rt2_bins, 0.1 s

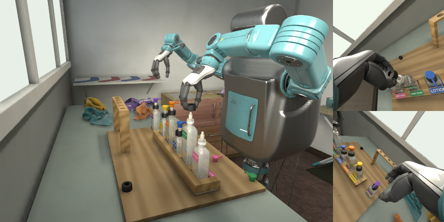R 391 -342 312, -6 19 -98, 95 32 0, 44, tips 15 17 124, 24 77 125, 6 76 126. L 437 118 265, 0 0 -100, -94 -35 0, 26, tips 15 -26 123, 24 -67 125, 7 -66 125. Base. Camera 749 745 447, -32 -90 -28, -94 33 2

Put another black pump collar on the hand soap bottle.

0 128 128 128 128 128 128 138 128 128 128 128 128 128 128 128 128 128 128 124 128 128 128 227 128 128 128 128 128 128 128 128 128 128 128 128
